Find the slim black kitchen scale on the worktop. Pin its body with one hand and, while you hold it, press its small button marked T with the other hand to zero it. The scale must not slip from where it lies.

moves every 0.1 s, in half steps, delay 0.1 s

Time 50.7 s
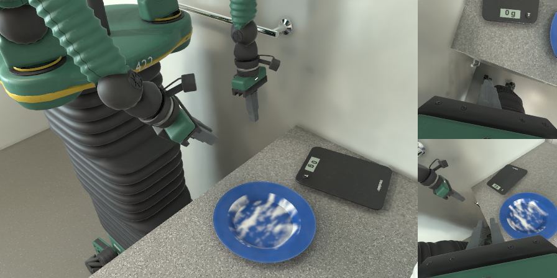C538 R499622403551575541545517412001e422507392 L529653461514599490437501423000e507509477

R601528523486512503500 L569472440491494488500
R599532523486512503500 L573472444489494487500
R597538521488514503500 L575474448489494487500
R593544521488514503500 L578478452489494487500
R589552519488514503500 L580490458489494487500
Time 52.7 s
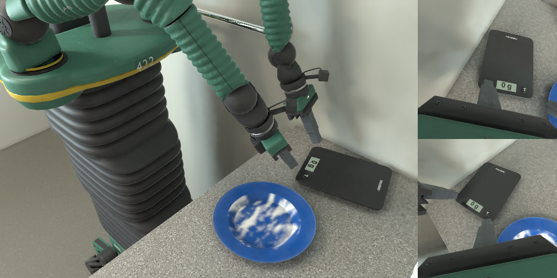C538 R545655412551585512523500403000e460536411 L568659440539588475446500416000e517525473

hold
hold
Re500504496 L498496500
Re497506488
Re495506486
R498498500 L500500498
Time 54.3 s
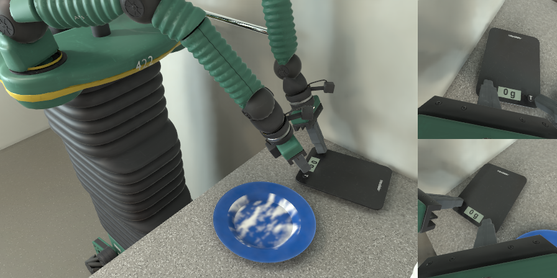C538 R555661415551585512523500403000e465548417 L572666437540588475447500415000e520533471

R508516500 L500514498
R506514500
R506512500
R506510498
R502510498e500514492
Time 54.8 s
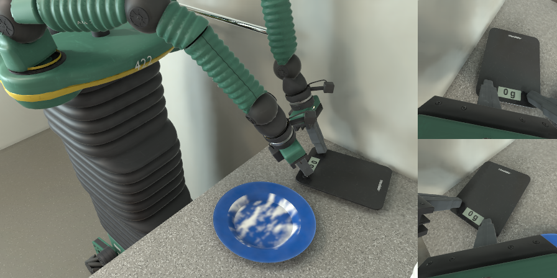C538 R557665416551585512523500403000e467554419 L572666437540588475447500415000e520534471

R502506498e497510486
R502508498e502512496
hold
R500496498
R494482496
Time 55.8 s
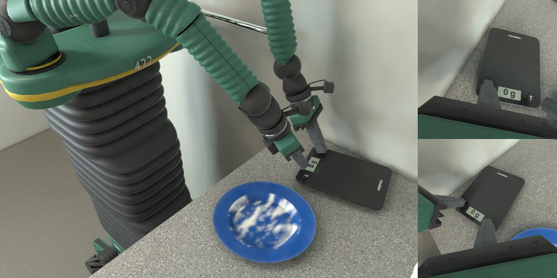C538 R552656414552585512522500403000e463543414 L572666437540588475447500415000e520534471

R496492498
hold
hold
hold
hold
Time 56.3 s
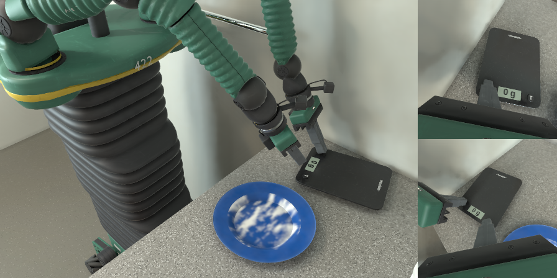C538 R550653414552585512523500403000e462539413 L572666437540588475447500415000e520534471

R502500498
R504500498
R504500498
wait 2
R492486492 L496494500
R479472483500500500540 L492472502500500502540
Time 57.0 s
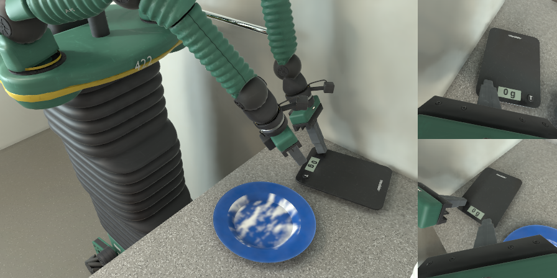C538 R551653413552585512523500403000e462539413 L572666437540588475447500415000e520534471

R465456478500500500540 L482442509500500500540
R455444474500500500540 L467422518500500500540
R449438473500500500540 L455412524500500498540
R446438471500500500540 L453412528500500500540
R453444472500500500540 L457420524500500500540
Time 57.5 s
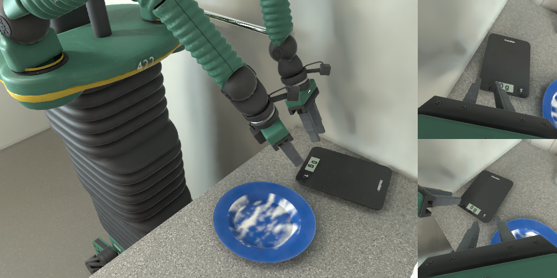C538 R543642408552585512522500403049e454526408 L567652440540588475447500415040e514519475

R461450474500500502540 L465430520500500500540
R469460480500498502532 L475442515500500500540
R475470485 L481456513500500502526
R486484491 L488476509
R494492496 L494490502
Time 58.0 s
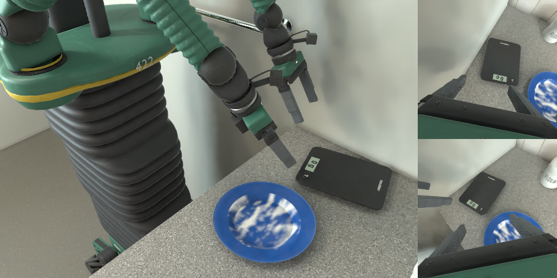C538 R533631402551585512523500403110e445515405 L559635446540588475447499415110e504504482

R498498500
hold
hold
hold
R494496502
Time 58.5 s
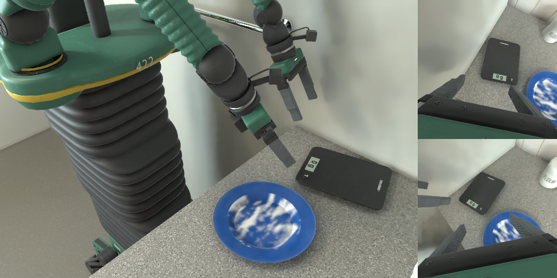C538 R533630401551585512523500403110e445515405 L558634446539588475447499415110e503503482

R492496502
hold
R496496500
hold
hold
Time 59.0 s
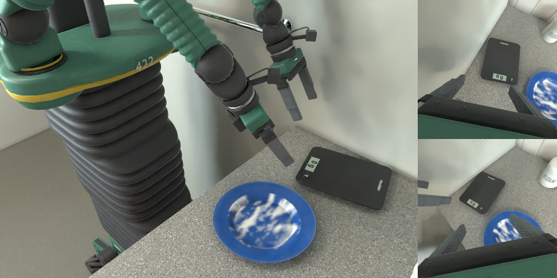C538 R532630401551585512523500403110e444514405 L558634446539588475447499415110e503503482

L496496500
hold
hold
hold
hold
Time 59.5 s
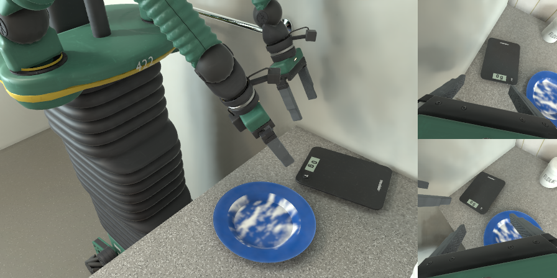C538 R532630401551585512523500403110e444514405 L558634446539588475447499415110e503503482

done
